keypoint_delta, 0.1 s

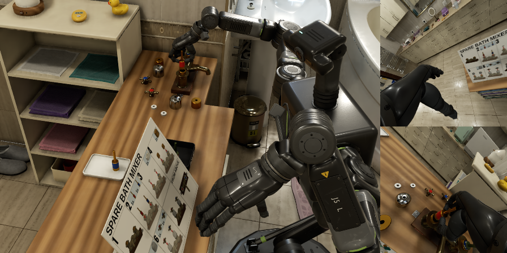R -14 910 1508, 0 100 0, -100 0 2, 8, tips 18 31 106, 18 63 108, 6 45 62, -10 42 56, -22 42 51. L 92 623 499, 0 100 0, 99 0 16, 96, tips 15 12 123, 21 -106 124, 4 -106 125, -13 -107 122, -28 -104 102. Base. Camera 1838, 1 64 77, 100 -2 0

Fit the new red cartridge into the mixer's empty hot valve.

R501505500492500501508500500t500505498i501494497m500500500r500500500l501499500 L500500500 B500500500
